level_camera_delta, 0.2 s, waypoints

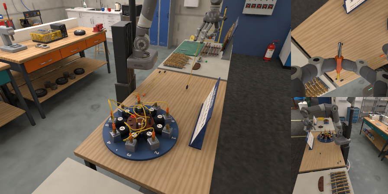R 440 323 1220, 0 100 0, -88 0 -47, 7, tips 0 -17 158, 30 94 176, 0 13 160, -30 94 176. Base. Camera 1644, 0 56 83, 100 0 0

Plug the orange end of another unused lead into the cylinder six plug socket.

R500500500500500500493t500506497i500500500m500492495r500500500 B500500500
